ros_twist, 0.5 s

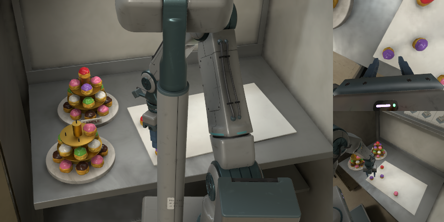R 441 173 69, -5 -7 -100, 82 -58 0, 53. Camera -719 163 1068, 79 0 -61, 0 -100 1

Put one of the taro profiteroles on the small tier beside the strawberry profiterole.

twist: {linear: {x: -0.001, y: 0.000, z: -0.047}, angular: {x: 0.00, y: 0.00, z: 0.00}}
gripper: {position: 0.053}
